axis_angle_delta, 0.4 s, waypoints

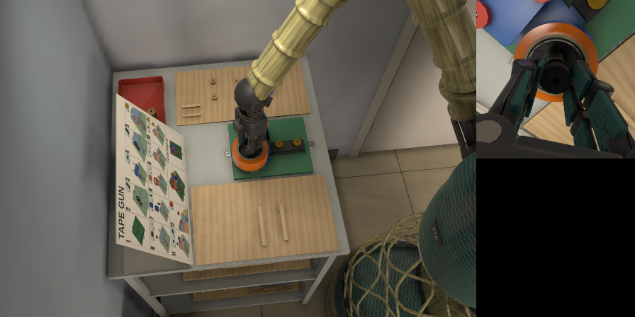R 612 -345 117, 0 0 -100, -50 86 0, 31. Base. Camera 682 320 1286, -2 -46 -89, -100 7 -1

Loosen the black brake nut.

position: 0.1 0.0 0.1; rotation: -0.01 -0.01 1.00 49.4; gripper: 2.1
base: 0.0 0.0 0.0
